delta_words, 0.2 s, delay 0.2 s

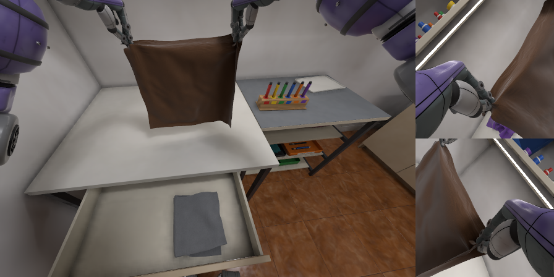R 95 116 526, -4 93 35, -77 -25 59, 0, tips 14 41 123, 22 50 125, 3 48 126, -13 47 122. L -241 116 486, -4 94 34, -39 30 -87, 0, tips 16 -46 123, 26 -51 126, 6 -46 124, -10 -44 55. Base. Head 0 49. Camera 1327, 0 75 66, 100 0 0

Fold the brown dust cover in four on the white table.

R right 2 down 9 away 3 tipaway 5 ccw 14 tipright 6t508542473i497474485m503485491r500500500 L left 1 down 6 away 2 tipaway 1 cw 2 tipleft 1t506460472i489525486m497519486r500501500 B500500500
